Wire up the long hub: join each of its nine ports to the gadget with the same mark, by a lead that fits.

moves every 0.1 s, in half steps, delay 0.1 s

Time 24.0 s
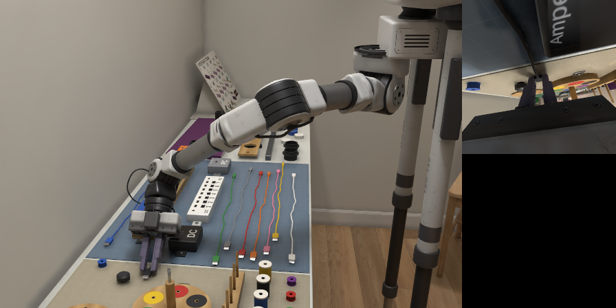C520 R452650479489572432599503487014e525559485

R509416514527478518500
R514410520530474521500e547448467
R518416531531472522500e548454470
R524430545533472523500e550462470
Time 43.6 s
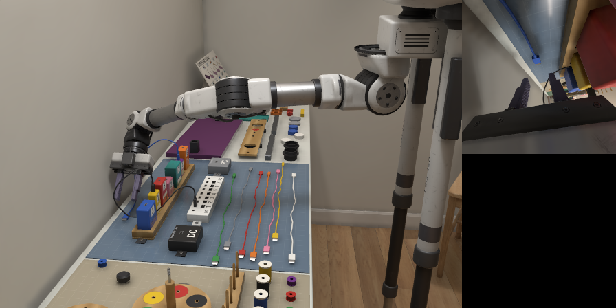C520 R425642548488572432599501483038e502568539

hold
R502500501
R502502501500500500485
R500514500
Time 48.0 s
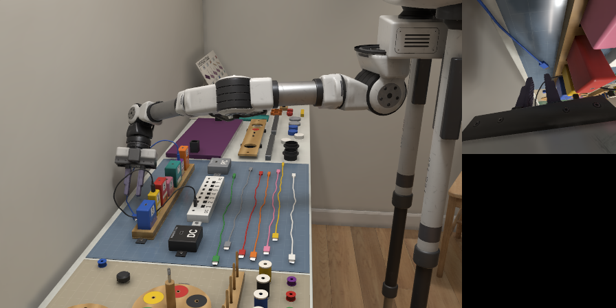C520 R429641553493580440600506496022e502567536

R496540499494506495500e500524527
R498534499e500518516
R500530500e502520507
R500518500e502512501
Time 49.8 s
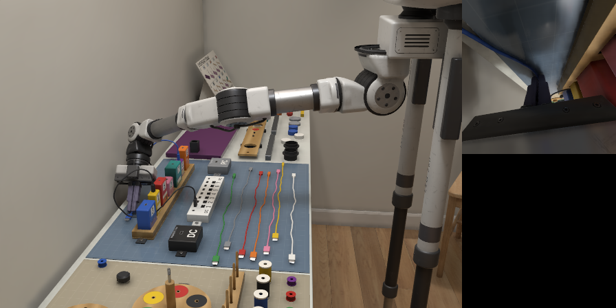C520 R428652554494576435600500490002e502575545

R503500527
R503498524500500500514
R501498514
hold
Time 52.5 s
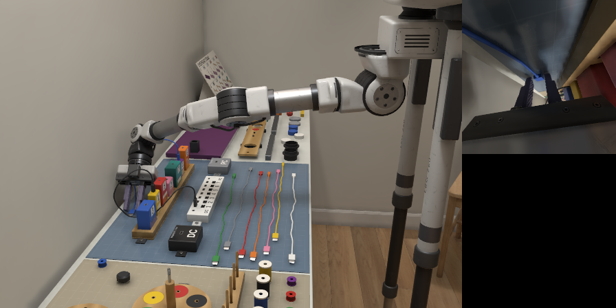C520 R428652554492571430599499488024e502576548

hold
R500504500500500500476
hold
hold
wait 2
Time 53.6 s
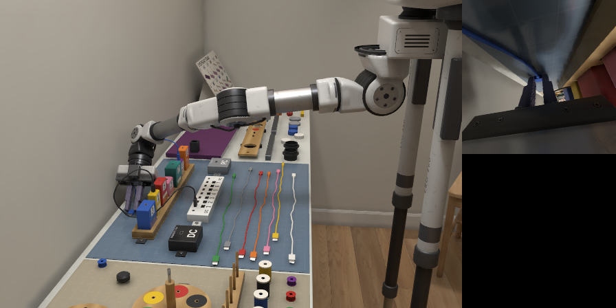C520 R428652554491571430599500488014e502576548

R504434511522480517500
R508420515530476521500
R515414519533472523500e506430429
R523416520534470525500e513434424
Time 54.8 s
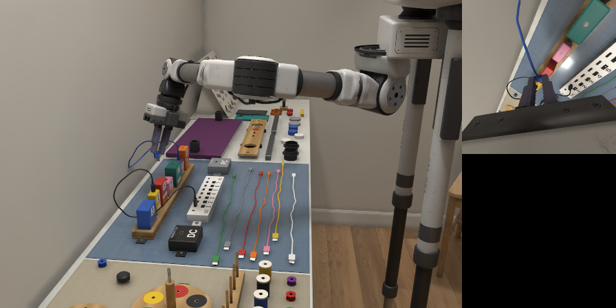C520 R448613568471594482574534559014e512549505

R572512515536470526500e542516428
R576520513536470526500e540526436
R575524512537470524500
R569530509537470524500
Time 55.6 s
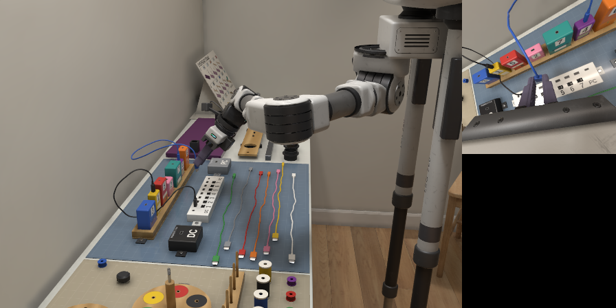C520 R475626573439579508529512595014e528566481

R510554501521480516500
R506544500516486512500
R504524498509492508500
R503508500
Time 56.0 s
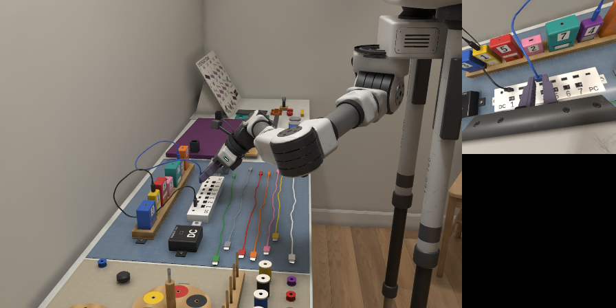C520 R477636573430570511515500599014e532582478

R500502500500500500500
hold
hold
hold
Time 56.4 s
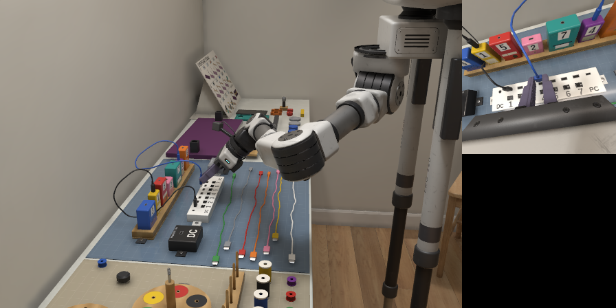C520 R477637573429570511515500599014e533584478

hold
hold
hold
R500510500
R500522500
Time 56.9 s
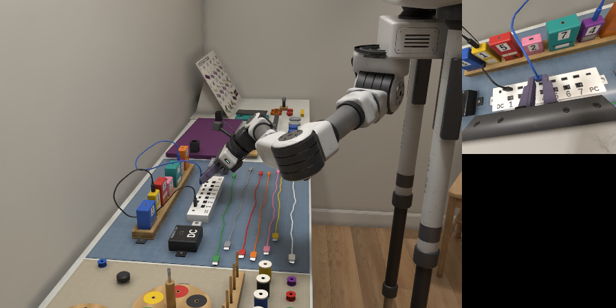C520 R477637573429570510515500599014e533584478

R500524500500500497500
R501520498
R500516500e497500503
R500516500
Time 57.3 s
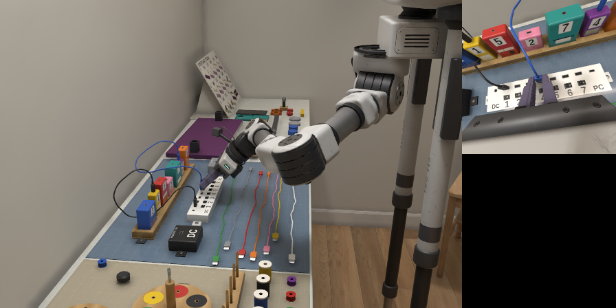C520 R477642573430571510515500599014e533586479

R500518500
R500522500
R498528499500498497500
R498532499
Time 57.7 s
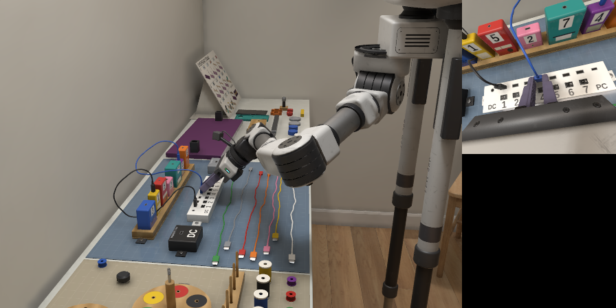C520 R477645573429570510515500599014e534588479

R500528500500500494500
R500526500
R500514500498500493500
R500502500
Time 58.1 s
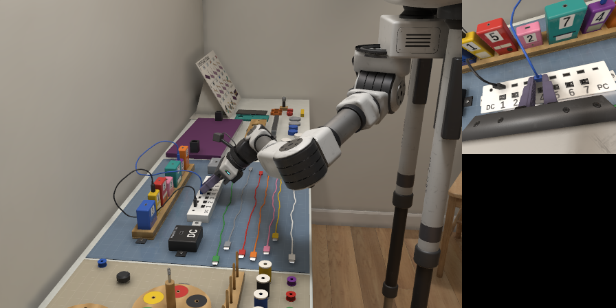C520 R477645573429569511515500599014e534589479

R500500500498500496500
hold
hold
R500500500500500500510
R500500500500500500506
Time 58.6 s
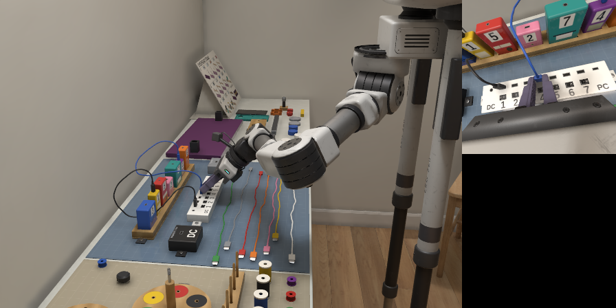C520 R477645573430570510515500599014e534588479

hold
hold
hold
hold
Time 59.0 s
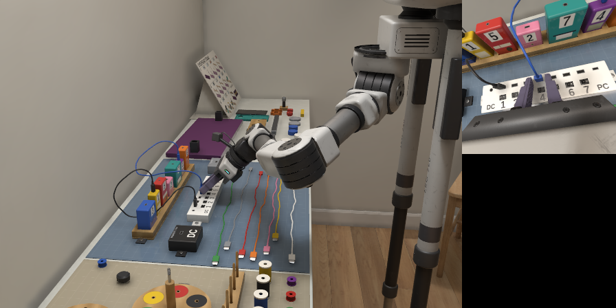C520 R477645573430570510515500599024e534588479

hold
hold
hold
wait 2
R513488498e500488497
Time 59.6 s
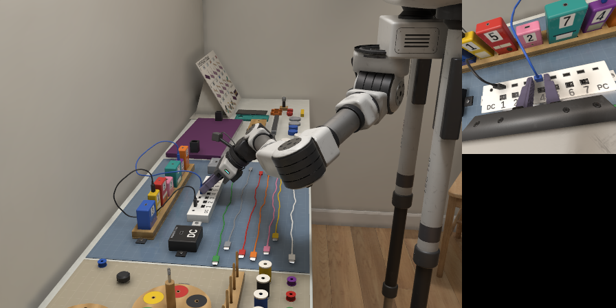C520 R477645573430570510515500599020e534588479

R524476494498500499500
R529468488497502497500
R526470480492506493504
R515474468485514487500
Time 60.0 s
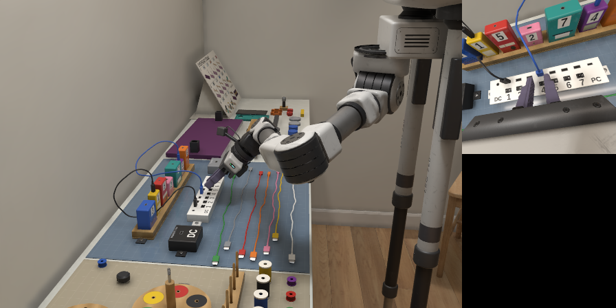C520 R482639570432572510517502599020e535583476

R506478457478520483507
R502478449475522481500e516406479
R502478443472524478510
R500478442472524478500
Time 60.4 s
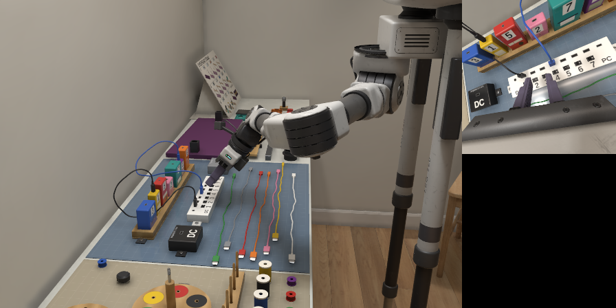C520 R483634561442581507531514594031e538569472

R502478440472524478503
R502476440472524478500
R500476442472524478504e516418509
R500478442472524478500e515428510
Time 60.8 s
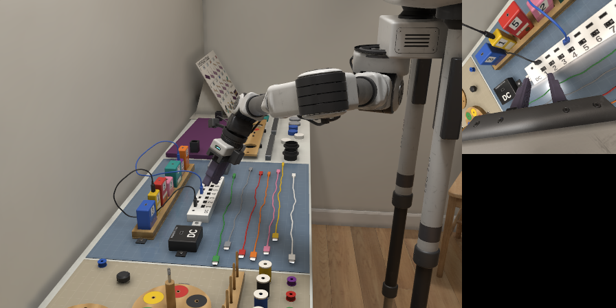C520 R484629549456590498550526582038e542551471

R500478445473524479500e513446509
R499480452477520480500e510478501
R499484462482514484500e505504494
R500492479488508492500e501510496
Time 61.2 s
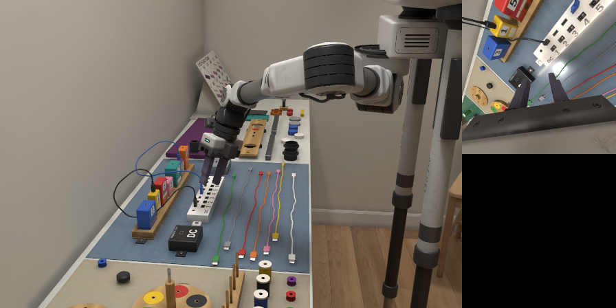C520 R484625538469594487567531568038e545539472

hold
hold
R500500500500500500500
hold
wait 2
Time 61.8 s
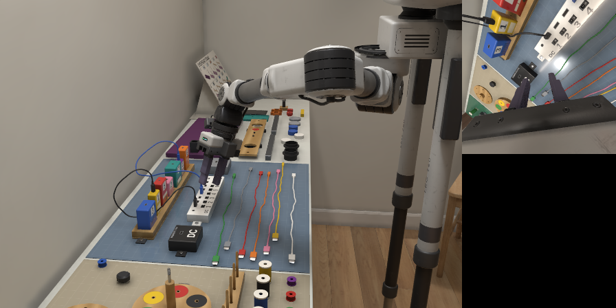C520 R484624536471594485569532565038e545541472

R498500499
R497500497 B499499500
R497500495 B499498500
R497500495 B498497500
R494500495 B498496500
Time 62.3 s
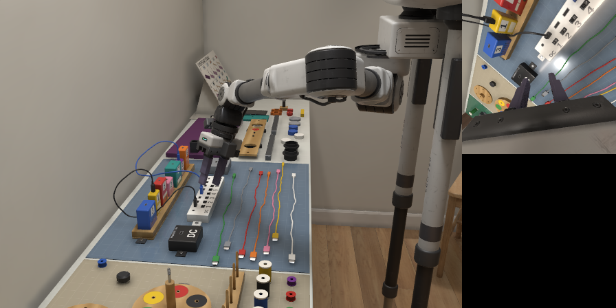C520 R484624536471594485569532565038e546541472

R494500492 B497495500
R492500491 B497494500
R491500489 B496493500
R489500488 B496493500
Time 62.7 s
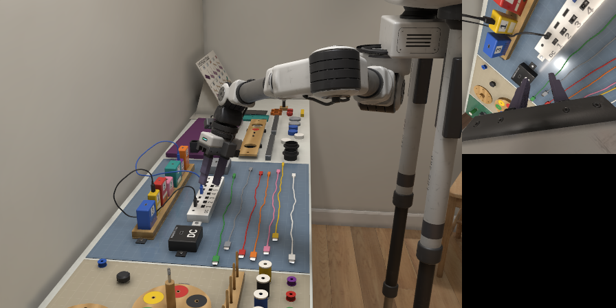C520 R484624536471594485569532565038e548541473

R488500487 B495492500
R486500483 B495491500
R486500483 B495490500
R486500483 B494490500
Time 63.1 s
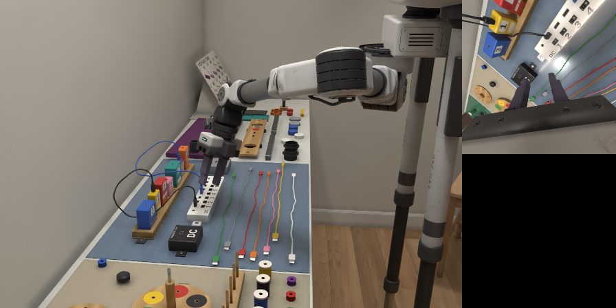C520 R484624536471594485569532565038e552542475

R483500483 B494489500
R483500480 B493489500
R483500480 B493488500
R481500479 B493487500
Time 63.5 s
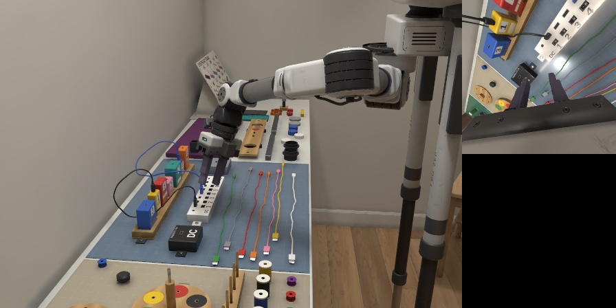C520 R484624536471594485569532565038e556543479

R481500479e504496498 B493487500
R480500477 B492487500
R480500474 B492486500
R480500474 B492485501
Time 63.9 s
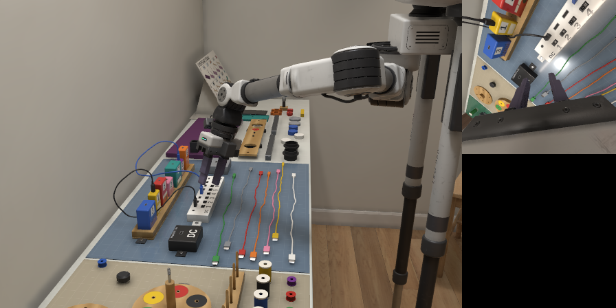C520 R484624536471594485569532565038e561543483

R478500476 B492485501
R477500475 B491485500
R478500473 B491485500
R478500473 B491485500
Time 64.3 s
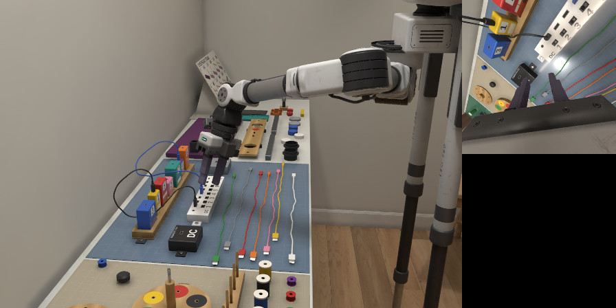C520 R484624536471594485569532565038e567545489

R478500473 B492485500
R477500475e500498500 B492485500
R477500475 B491485500
R478498476 B491485500
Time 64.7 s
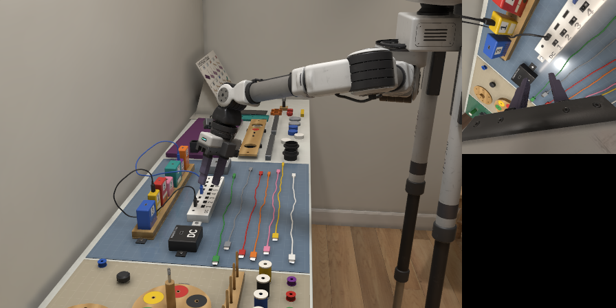C520 R484625536471594485569532565038e571545493

R480498474 B491485500
R478500473 B492485500
R477502475 B492485500
R478500476 B492485500
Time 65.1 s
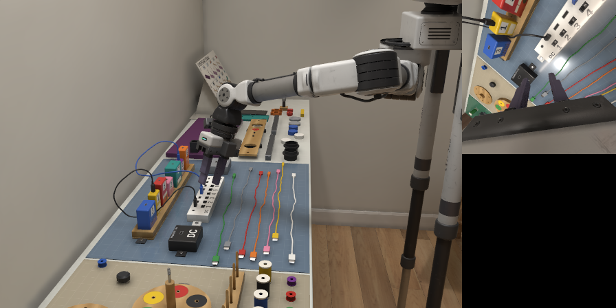C520 R484624537471594485569532565038e576547501

R480498477 B492486500
R480498477 B492487500
R480500477e496502502 B492487500
R483500477e496502502 B493487500
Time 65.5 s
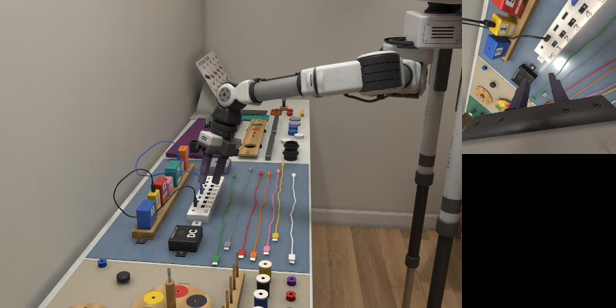C520 R484624537471594485569532565038e578548505

R483500480e496502502 B493488500
R482500481500502500500e496504502 B493488500
R483500480e496504502 B494489500
R486500483 B494490500
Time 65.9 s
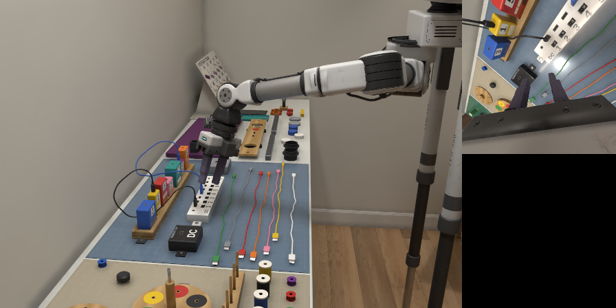C520 R484624537471594485570532564038e581549510

R485502484 B495490500
R488502484 B495491500
R488498487 B495492501
R488498487 B495493500
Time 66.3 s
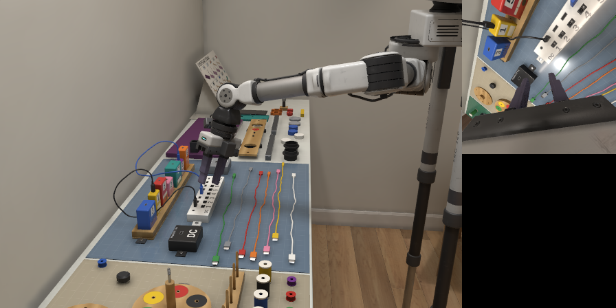C520 R484625537471594485570532564038e583550514

R491500486 B496493500
R492500491 B497494500
R494500492 B498495500
R494500492 B498496500
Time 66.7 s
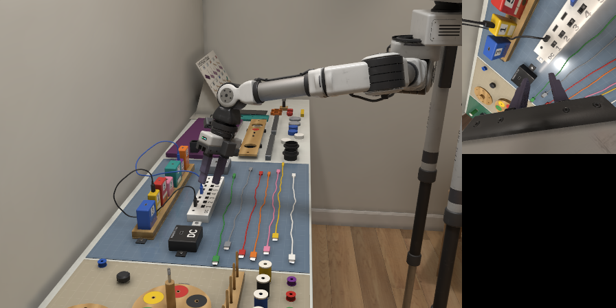C520 R484624537471594485569532565038e584551517

R494500495 B498497500
R497500497 B498497500
R498500499
hold
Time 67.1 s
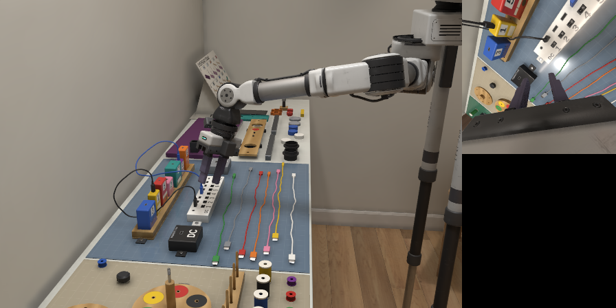C520 R484624537471594485569532565038e585551518

R498500499
hold
hold
hold
R503504481492506493500
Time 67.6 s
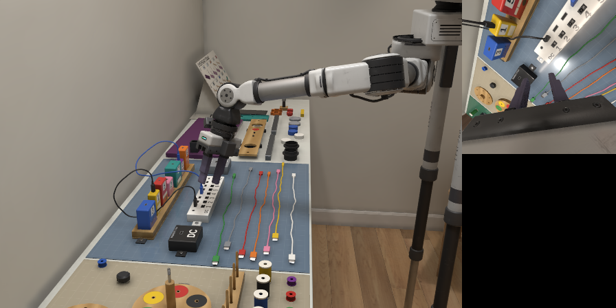C520 R484624537471594485569532565038e585551519

R504508459484514488500
R507512440476520482500
R510514424470524477500e483490514
R510514416467528474500e481490515
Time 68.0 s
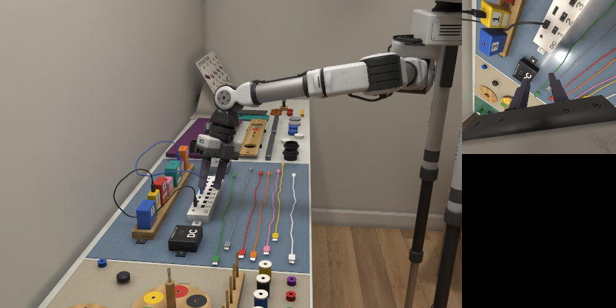C520 R485626528478594475579532552038e582551520

R510514413467530474500e483494514
R510514413464530474500e484498512
R510514413464530474500e484498512
R508518417464530474500
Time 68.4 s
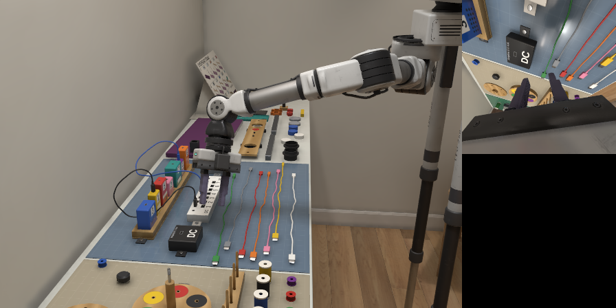C520 R487629511488590458592526529038e580550523

R506522423466528475500
R504534440469526475500
R504544456470526477500
R503544476476522482500
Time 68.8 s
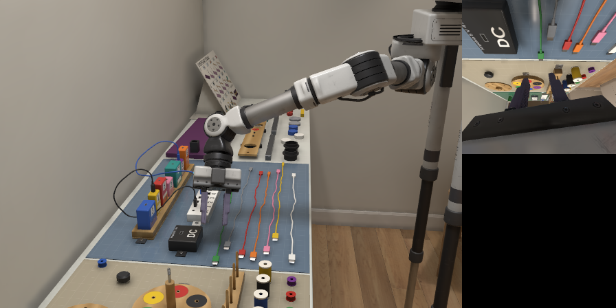C520 R489634495494579439599511504038e575553525

R502536489482514487500
R501520496490508494500
hold
R500500500
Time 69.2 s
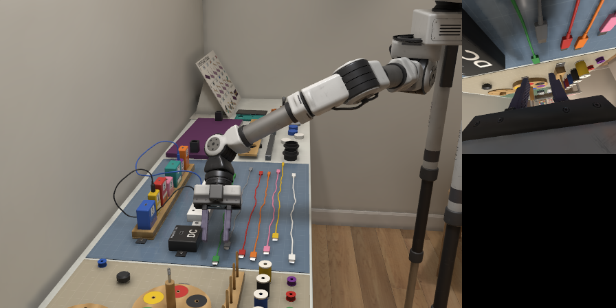C520 R489642492494571430600500491038e572557527

hold
R499502502500500500484
R499514502
R500528500500498500500
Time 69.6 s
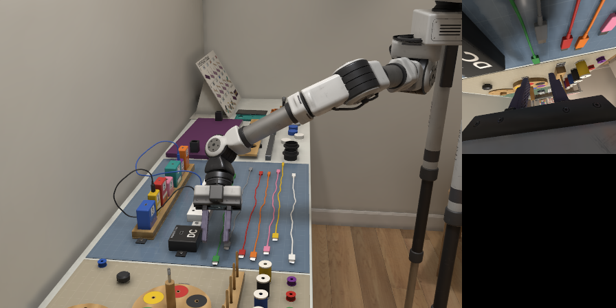C520 R489642492494571429600500491038e572557527

R500536500
R500534500
R500526500e501524498
R500520500e504526495
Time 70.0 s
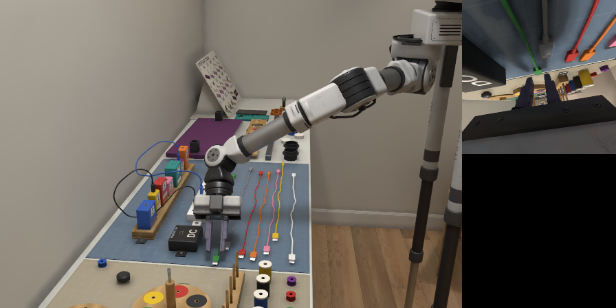C520 R489649492494571429600500492022e571562528

R502520501e505524494
R500518500
hold
R498506499502500501478
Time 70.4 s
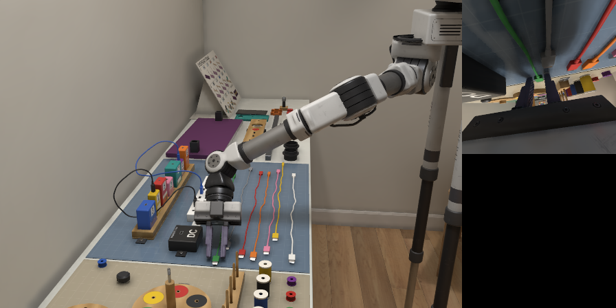C520 R489652492494571429600500492022e571567527

hold
hold
hold
hold
hold
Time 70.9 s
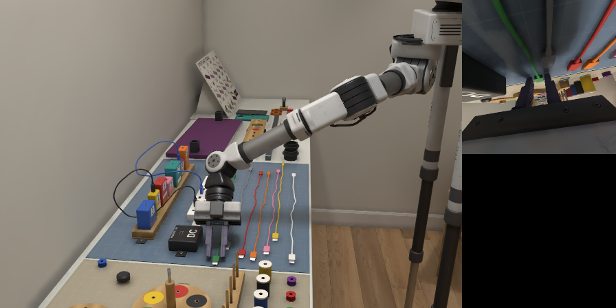C520 R489652492494571430600500492022e571567527

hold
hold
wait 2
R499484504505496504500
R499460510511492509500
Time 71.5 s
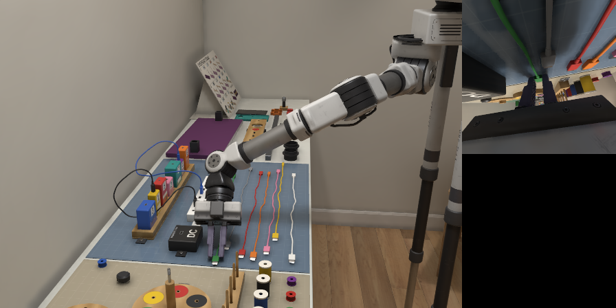C520 R489652492494571430600500492014e571567527

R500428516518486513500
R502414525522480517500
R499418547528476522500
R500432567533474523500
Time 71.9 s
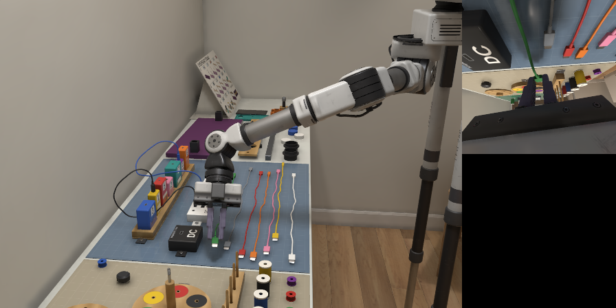C520 R489639495494578438599510502015e576560523

R505454586533472523500e526476485
R507474599533472523500e522488487
R505486607533472526500e519498487
R505488607534472525500e520508486
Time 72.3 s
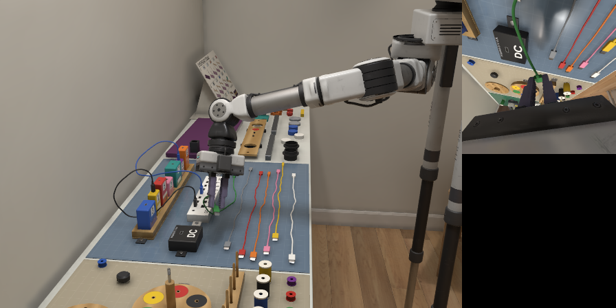C520 R490629513489589456593525526014e582554520

R505488610534472525500e520512486
R505488607534472525500e516516488
R503486609534472525500e515516489
R503486606533472526500e515520489
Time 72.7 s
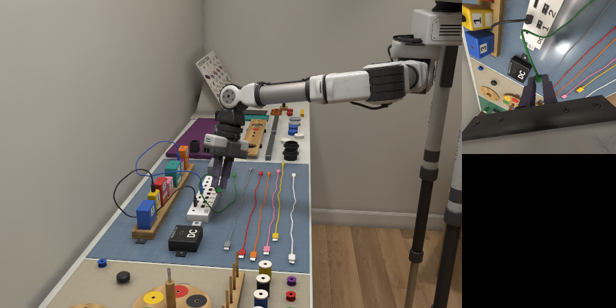C520 R490626536478594475580532551014e586556517

R503486606533472526500e509524492
R503484606534472525500e509526492
R500484606534472525500e504530495
R496488605533472526500
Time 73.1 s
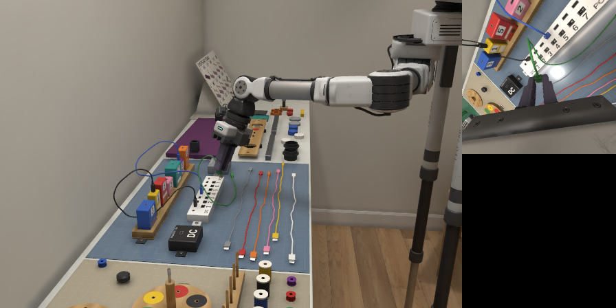C520 R491622559464593492560530574014e588561515

R485496603533472526500
R474504597534474525500e476552516
R462516589533474526500e470560522
R459530578531474525500
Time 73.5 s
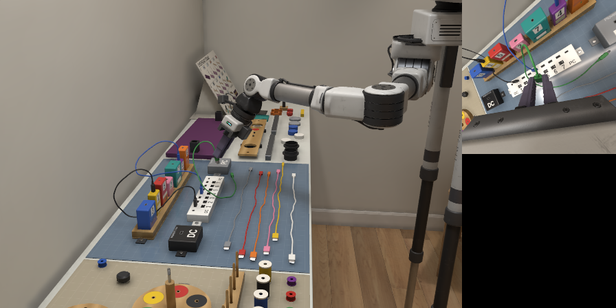C520 R487621583445583505536518592014e583573518

R467546556528476522500
R479554530524480518500
R492554512517486514500
R499548502512490510500e522556506
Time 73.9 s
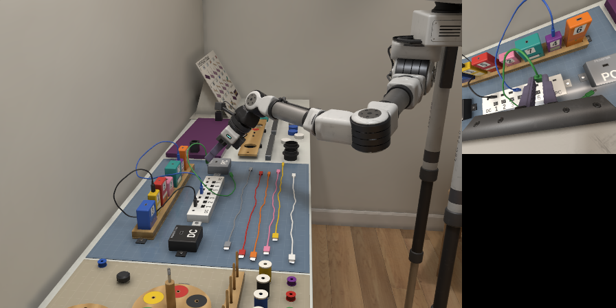C520 R480631593432572510518503598014e583591522

R502530501508494507500e513528503
Re507512501
hold
hold
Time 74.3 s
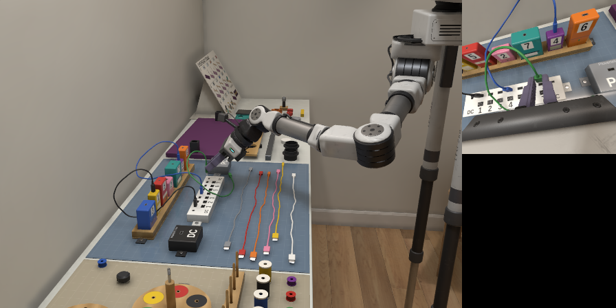C520 R481636594428569511515500599014e585595522

hold
hold
hold
hold
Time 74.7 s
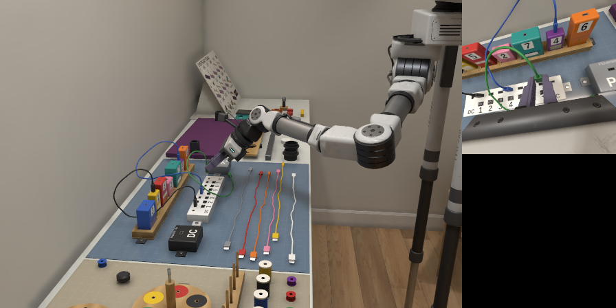C520 R481636593428569511515500599014e585595522

hold
hold
hold
hold
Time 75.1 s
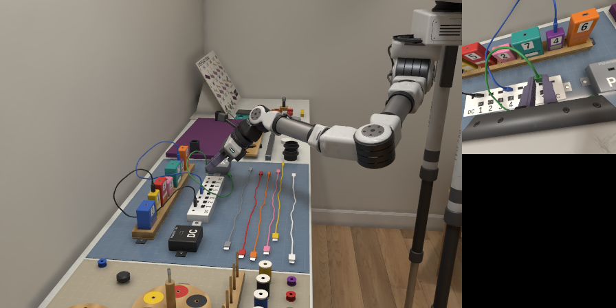C520 R481636593429569511515500599014e585595522

hold
hold
hold
hold
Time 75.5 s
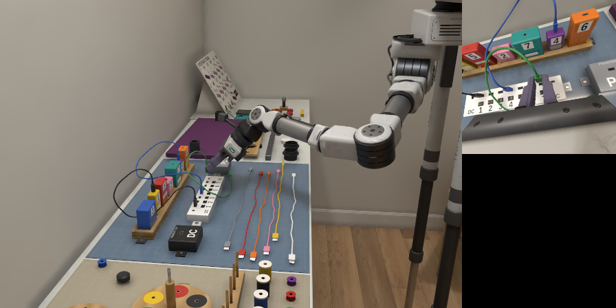C520 R481636593429569511515500599014e585595522

hold
hold
hold
R498512499500500503500
